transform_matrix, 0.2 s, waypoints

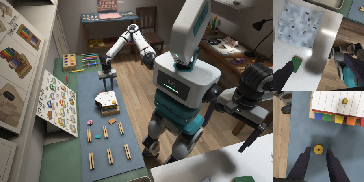R 217 -506 49, -1 0 -100, 89 -45 -1, 40. L 287 334 403, 0 0 -100, 0 -100 0, 128. Base. Camera 767 374 912, -53 -54 -65, -73 68 3
right matrix: 0.446 0.895 -0.006 0.217 0.895 -0.446 0.000 -0.506 -0.003 -0.005 -1.000 0.049; gripper: 0.040
left matrix: 1.000 0.004 0.002 0.287 0.004 -1.000 -0.003 0.334 0.002 0.003 -1.000 0.403; gripper: 0.128
base: 0.000 0.000 0.000

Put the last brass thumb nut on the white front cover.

right matrix: 0.447 0.895 -0.006 0.218 0.895 -0.447 0.000 -0.504 -0.003 -0.005 -1.000 0.025
left matrix: 1.000 0.004 0.002 0.286 0.004 -1.000 -0.003 0.334 0.002 0.003 -1.000 0.403
